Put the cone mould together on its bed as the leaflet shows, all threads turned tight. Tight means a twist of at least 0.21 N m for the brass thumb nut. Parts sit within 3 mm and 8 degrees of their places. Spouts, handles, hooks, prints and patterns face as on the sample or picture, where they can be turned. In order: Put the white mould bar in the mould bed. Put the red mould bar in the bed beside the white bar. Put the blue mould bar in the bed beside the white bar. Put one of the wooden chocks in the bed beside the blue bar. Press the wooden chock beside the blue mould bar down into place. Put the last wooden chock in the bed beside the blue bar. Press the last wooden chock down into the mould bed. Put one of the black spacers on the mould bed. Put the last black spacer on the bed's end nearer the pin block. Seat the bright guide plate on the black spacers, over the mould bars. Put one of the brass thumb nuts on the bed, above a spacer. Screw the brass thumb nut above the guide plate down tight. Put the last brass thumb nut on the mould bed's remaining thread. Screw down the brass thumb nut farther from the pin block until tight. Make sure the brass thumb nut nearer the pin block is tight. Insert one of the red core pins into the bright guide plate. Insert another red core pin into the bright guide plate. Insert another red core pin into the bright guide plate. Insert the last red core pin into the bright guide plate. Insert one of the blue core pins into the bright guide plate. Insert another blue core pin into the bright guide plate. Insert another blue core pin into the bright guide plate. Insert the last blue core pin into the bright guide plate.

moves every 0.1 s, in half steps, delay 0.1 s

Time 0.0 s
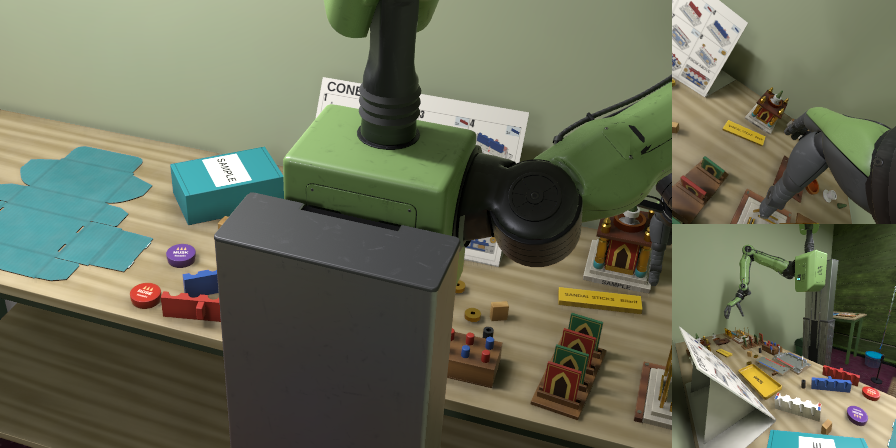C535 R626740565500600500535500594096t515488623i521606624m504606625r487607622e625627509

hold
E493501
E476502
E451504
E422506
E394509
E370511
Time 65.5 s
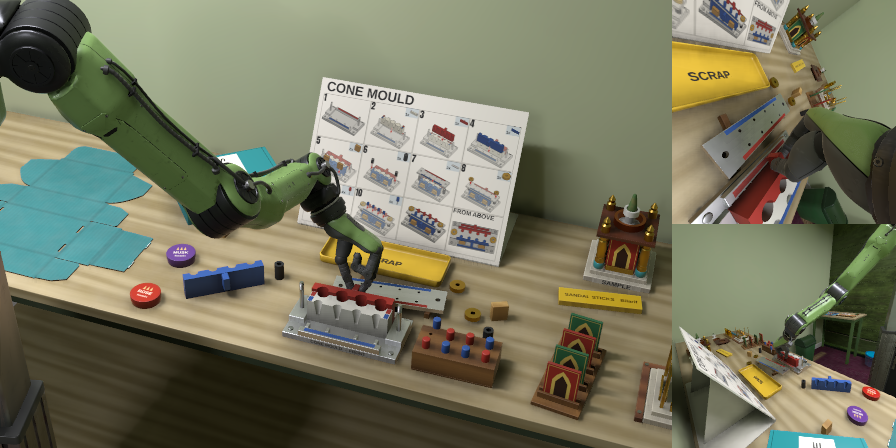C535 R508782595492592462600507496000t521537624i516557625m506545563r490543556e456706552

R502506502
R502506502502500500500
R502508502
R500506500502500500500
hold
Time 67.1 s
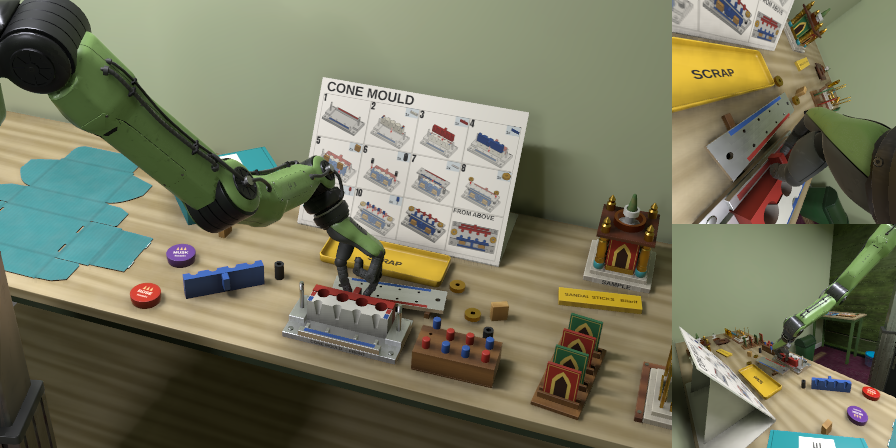C535 R508784596491592462600509497010t519530624i515565625m506544566r490541559e456706555

Rt497499500m500500502r500499505
Rm500500502r500499504
Rt498499501
Rt498499501m500500502
Rm500500502
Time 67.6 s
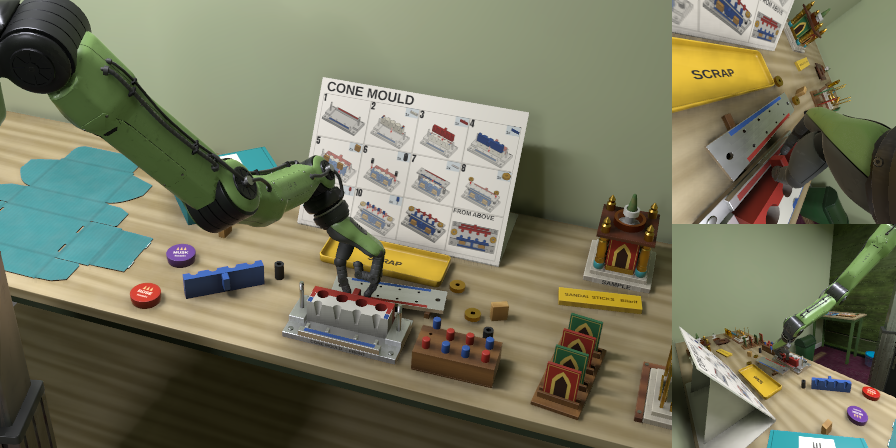C535 R508784596491592462600509497011t516529624i515565625m506544571r490540566e456706555

Rt498499500m500500502
R500496500500502498500t499495500i500503500m500500502
R500478500499504496500t499494500i500504500
R498460498497506493500t499494500
R489454490499506492500t500497500m500500501
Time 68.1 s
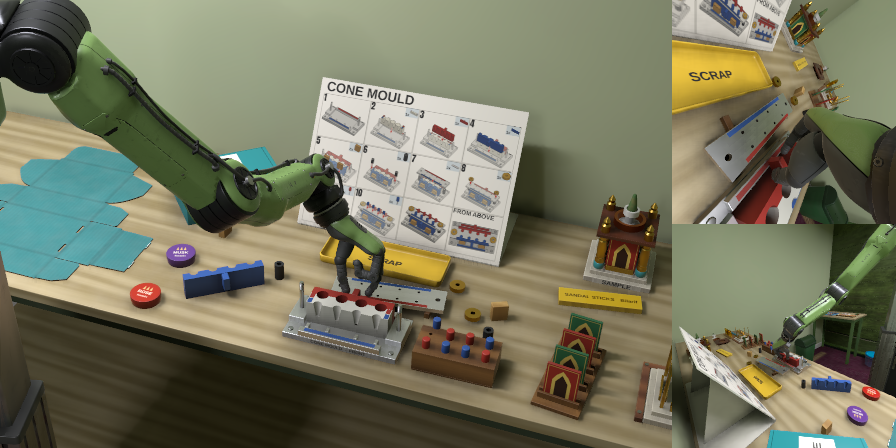C535 R509782596491592462600508495016t514525625i515568625m507544573r490540566e456706554

R478456482502504488500t501500500
R464464472506504487500t501502500
R453470462510504485500
R447472453512502486500
R444470447514502488500
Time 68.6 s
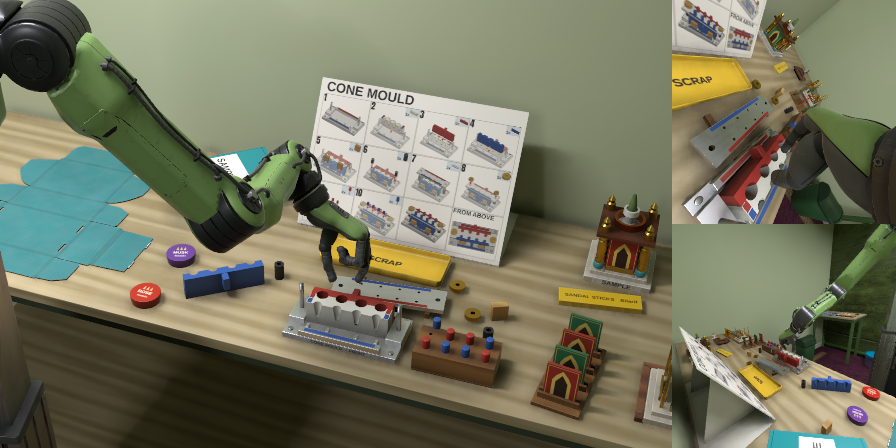C535 R502771590501594466599496491018t515524625i515569625m507544574r490540566e459705540

R438468442516504488500
R435468439516504490500
R435468437515504492500
R439468438517506495500
R446470445515506496500
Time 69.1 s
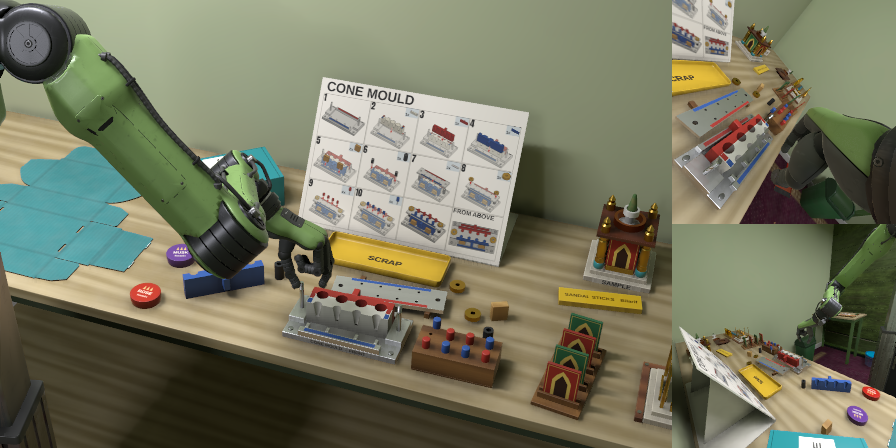C535 R486762575510597480598487487017t515524625i515569625m507544574r490540566e462698517

R454474454510504500500
R467482467508502501500
R477488478506502501500
R487494490
hold
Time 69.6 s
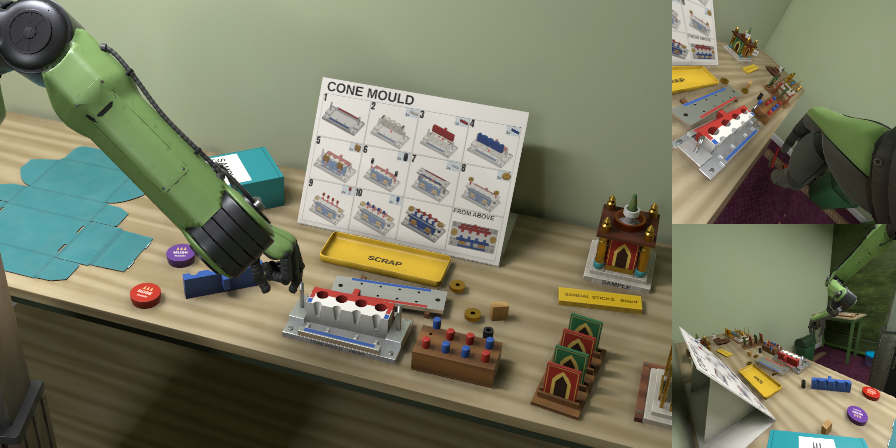C535 R475756564511599490598487482017t515524625i515569625m507544574r490540566e464688506

hold
hold
B500500503
B500500514
B500500530
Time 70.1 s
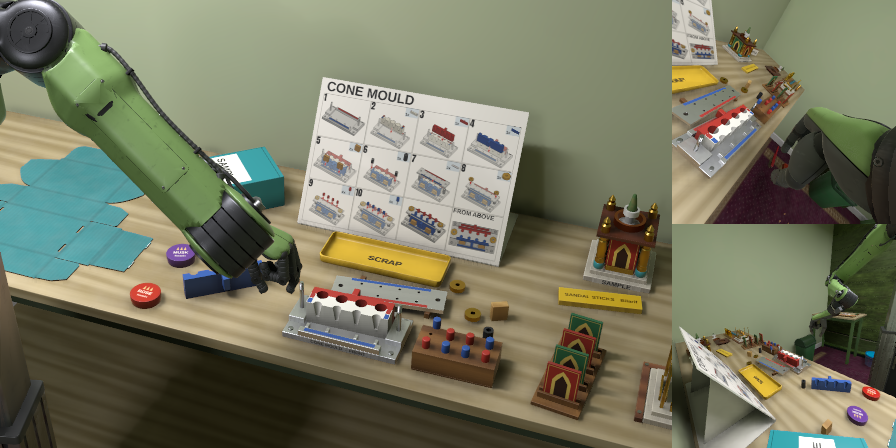C535 R474756564511599490598487482017t515524625i515569625m507544574r490540566e464688506

B500500546
R497500504 B500500558
B500500566
B500500570
B500500570
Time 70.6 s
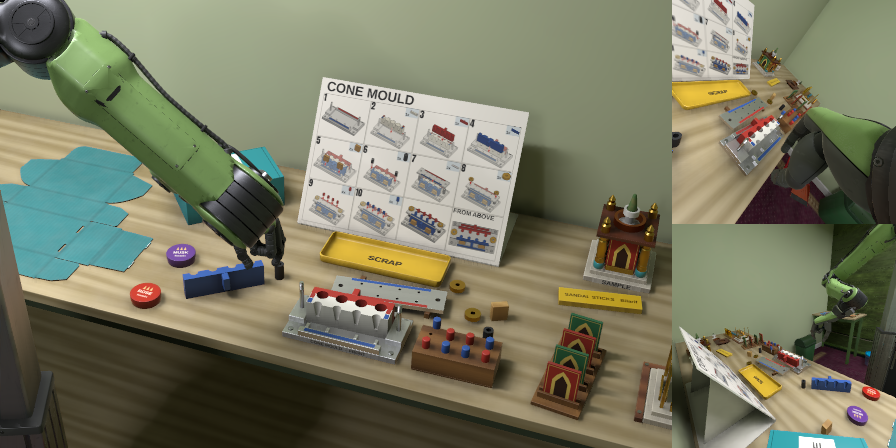C535 R466756583512599492599488500017t515524625i515569625m507544574r490540566e466688524

B500500566
B500500559
B500500548
B500500535
B500500520
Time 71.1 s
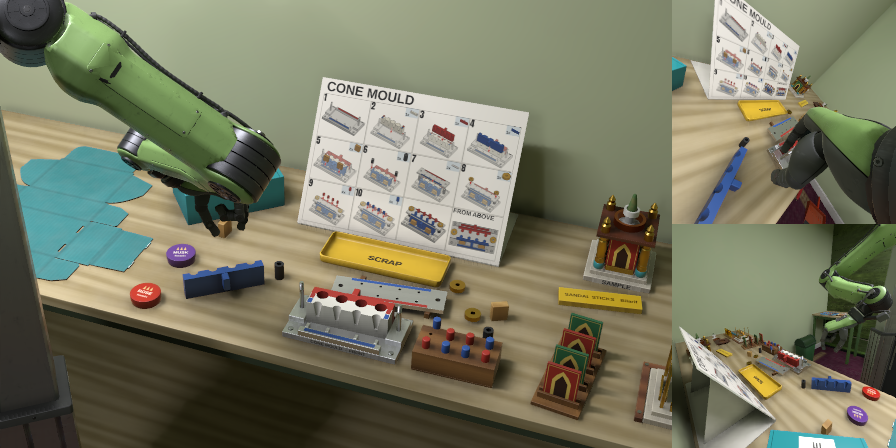C535 R450756607514599495596488523017t515524625i515569625m507544574r490540566e464688549

R501500498
R502500497
hold
hold
hold
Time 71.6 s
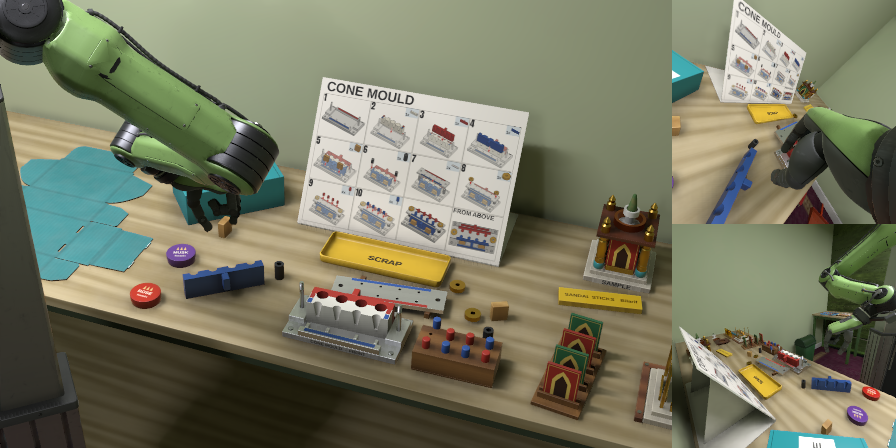C535 R447756609514599496596487527017t515524625i515569625m507544574r490540566e463688553

hold
R500508500e500508500
R500522500e500522500
R500536500e500536500
R498548499e497546498
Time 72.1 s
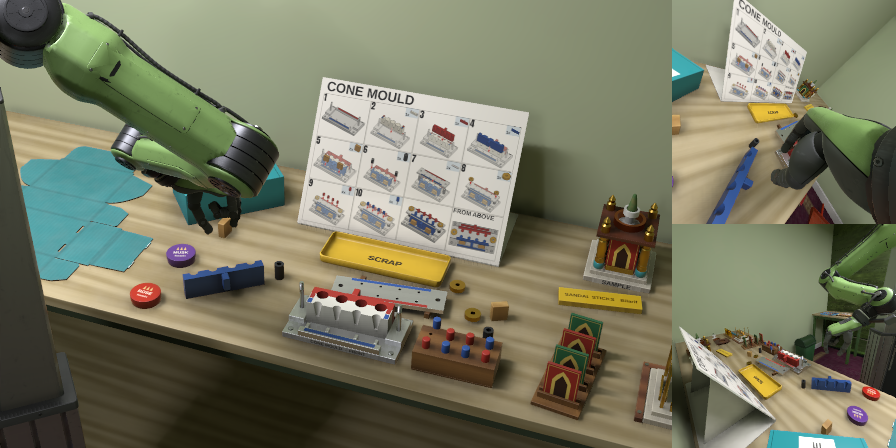C535 R447758609514599496596487527017t515524625i515569625m507544574r490540566e463690553

R498556499e495550497
R498552499e497550498
R497548501e498546499
R497544501e500544500
R498544499e500544500
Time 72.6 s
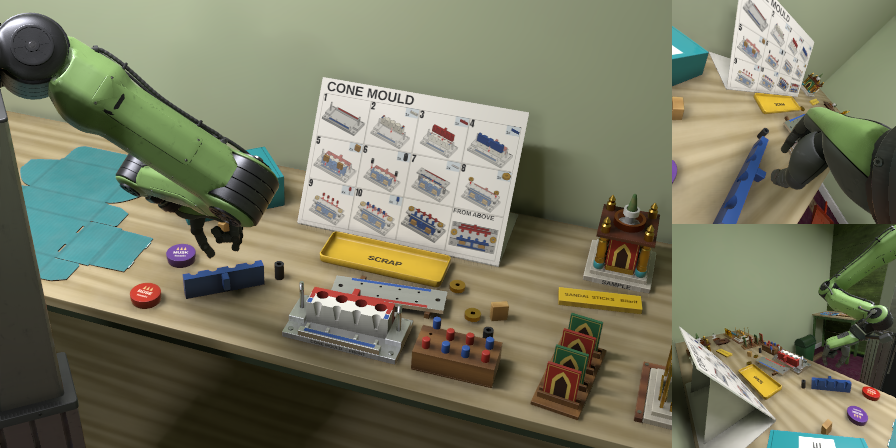C535 R447772609513599495596488526017t515524625i515569625m507544574r490540566e463703552

R498536499e502540501
R498524499e503530502
hold
R500500500
hold
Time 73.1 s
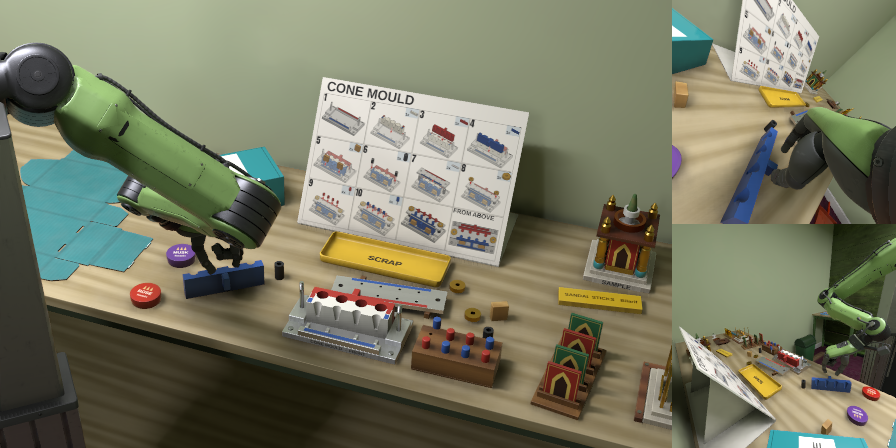C535 R447779609514599496596487527017t515524625i515569625m507544574r490540566e464712553

hold
R502518501501502503500t500503500i500498500
R503534502499504504500t500506499i500496499
R504536501498504506500t502516496i502486496m500500497r500500498
R502530501499504504500t500505499i500495499m499500500r500501500
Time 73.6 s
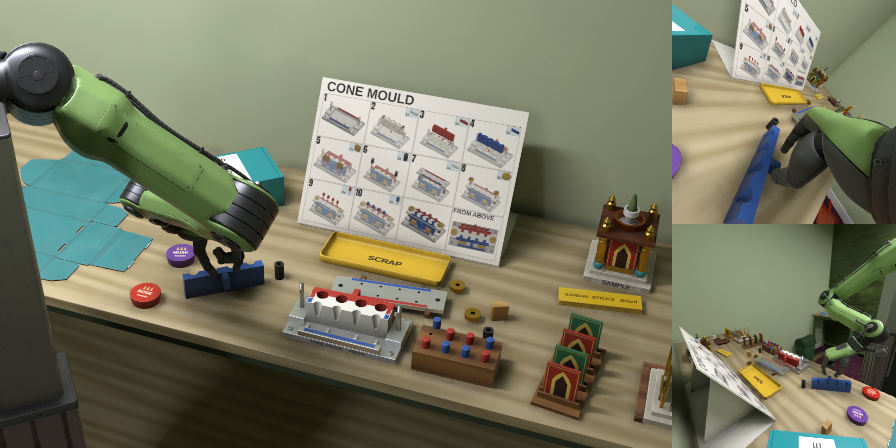C535 R448783609512599495596489525014t515527625i515568625m507544574r490540566e462713552

R500516500t501511497i501490498m500500498r500500498
R500506500499500502500t499491502i498507502m500500502r500500501
Ri499507502m500500501
R500500500t500489502i499509502
Rt500503501i500498501r500500501
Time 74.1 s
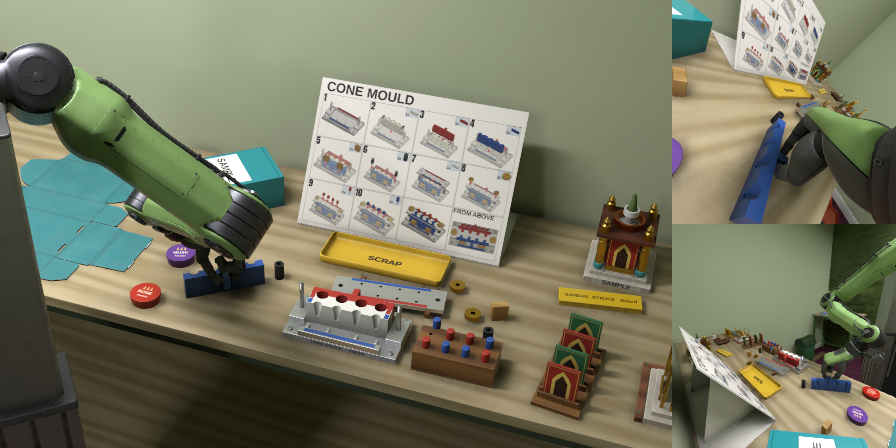C535 R448787609510599494597492524009t515530624i515564625m506544574r490540565e460716551

Rt500507500i500495500
Ri501493500
Rt500507500i501493500
Rt500505500i501494500
Rt500505500i500493500
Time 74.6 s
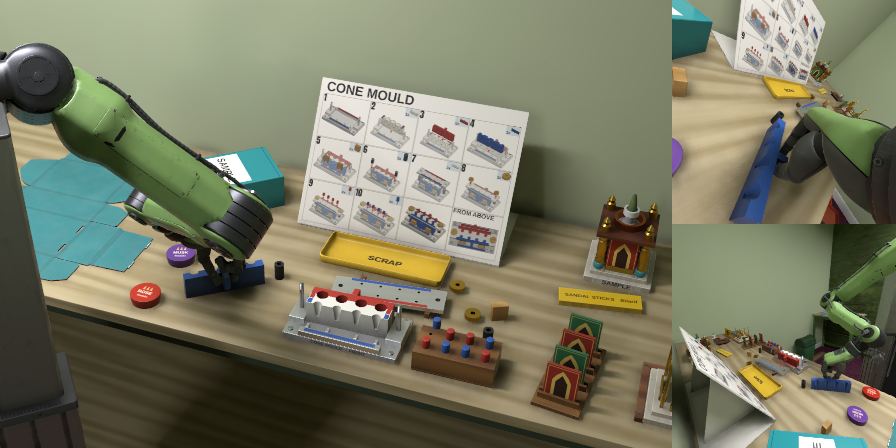C535 R448787609510599494597492524003t515534625i516561626m506544574r490540566e460716551

Rt500503499i500495499
Rt501507497i501491496m500500498r500500498
Rt501512496i502488495m500500497r500500497
Ri502490496m500500497
Ri502489496m500500497r500500497
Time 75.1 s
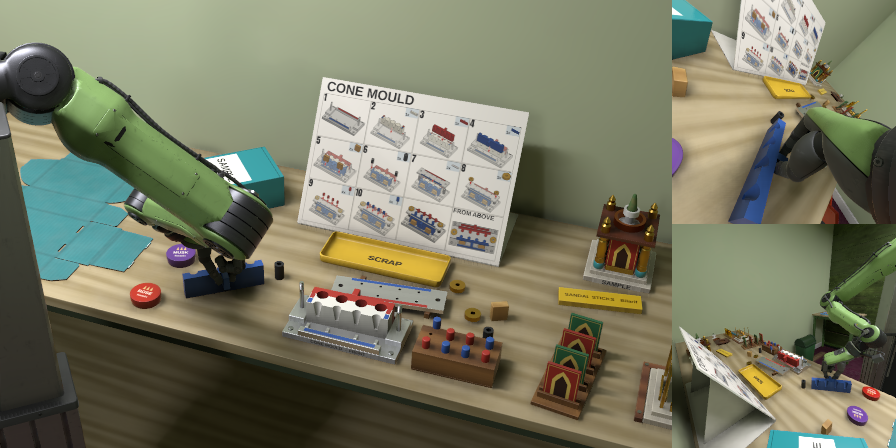C535 R448787609510599494597492524000t515535625i516558626m506544572r490540564e460716551

Rm500500497r500500497
Rm500500497
Rt502515495i502486495m500500497r500500497
Rt503524490i504476490m500500497
Rt504533484i506469484m500500497r500501498
Rm500500497r500501498
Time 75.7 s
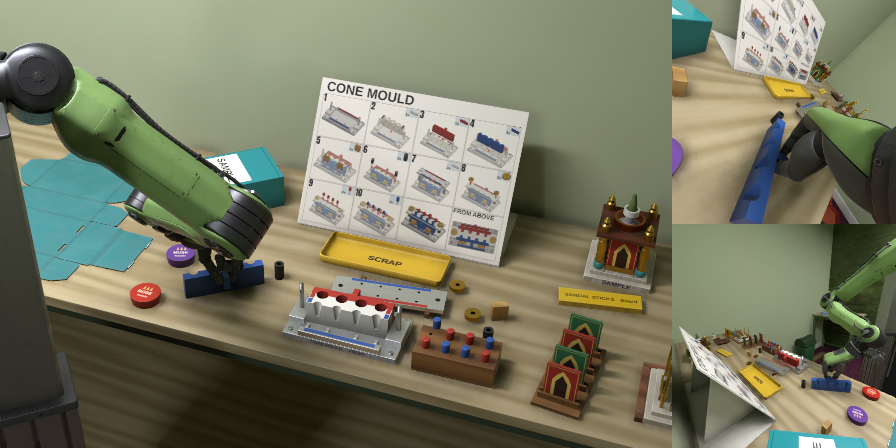C535 R448787609510599494597492524000t515536624i516558626m506544567r490540559e460716551

Ri506468483m500500497
Rm500501498r500501498
hold
Rt506531485r500501499
Rt507531485
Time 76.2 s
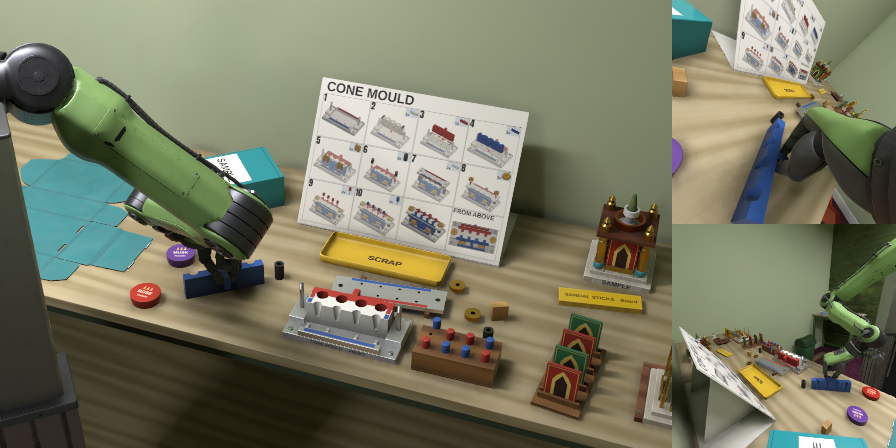C535 R448787609510599494597492524000t514537624i516557626m506545563r490542556e460716551

hold
hold
hold
hold
hold
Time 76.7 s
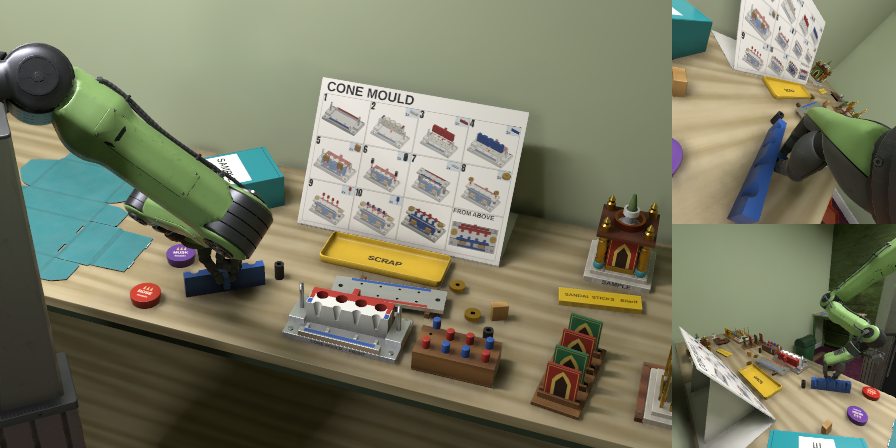C535 R448787609510599494597492524000t516537624i516557626m506545563r490542556e460716551

hold
hold
hold
R500494500
R500482500e500482500
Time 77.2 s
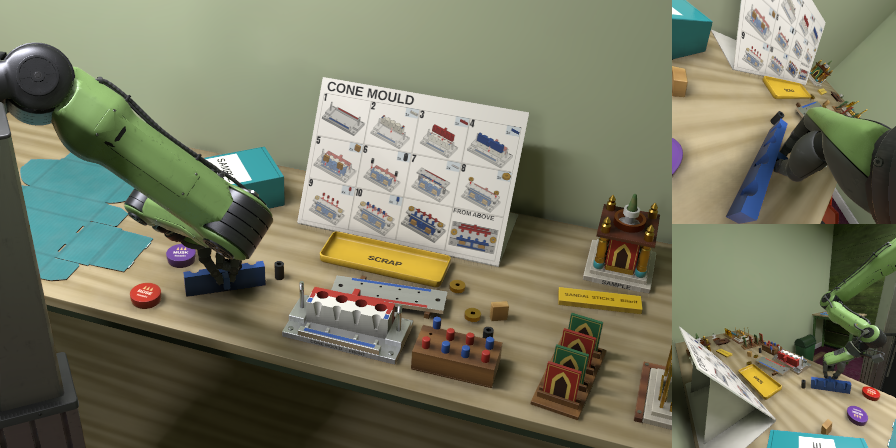C535 R448787609510599494597492524000t516537624i516557626m506545563r490542556e460716551

R500466500e498466499
R500452500e500454500
R500446500e503452502
R500444500e505450503
R500448500e503452502
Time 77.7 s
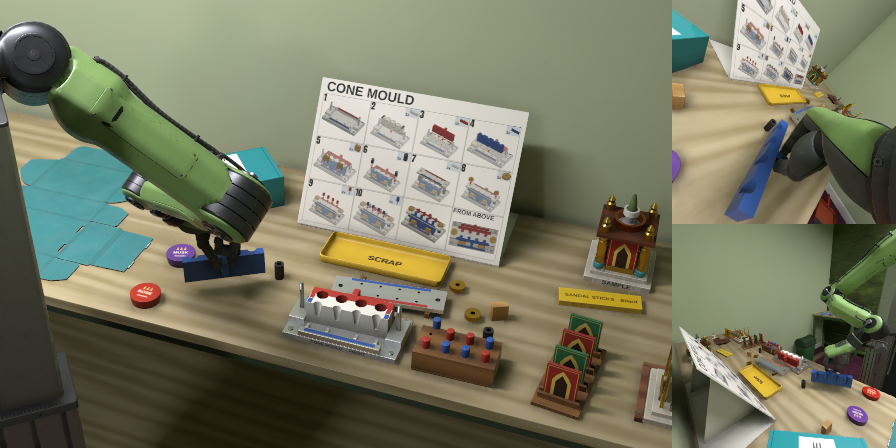C535 R448777609510599494597491524000t517537624i516557626m506545563r490542556e461706551

R500460500e498458499
R500476500e497470498
R500490500
R500498500
hold
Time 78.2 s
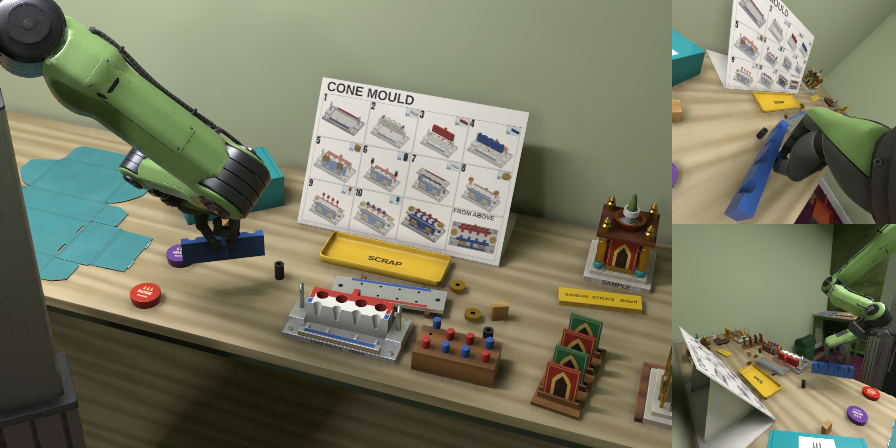C535 R448769609510599494597492524000t517537624i516557626m506545563r490542556e460697551

hold
hold
R498494520501500498500
R496492544502498497500
R495488567
